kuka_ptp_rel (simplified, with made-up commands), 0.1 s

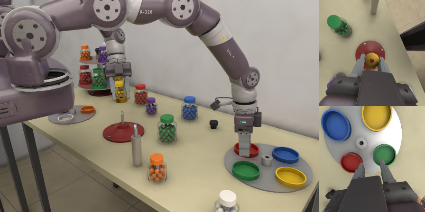R joints 19 73 6 61 -6 35 41, 560 -377 61, 6 -8 -99, -82 -57 0, 46. L joints -11 2 81 66 37 41 -132, 360 42 151, -15 -38 -91, -93 38 -1, 41. Torso joints 826. Base. Camera -46 -817 493, 52 77 -38, 83 -56 -2

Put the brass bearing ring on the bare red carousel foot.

L: GRIP(30.7)
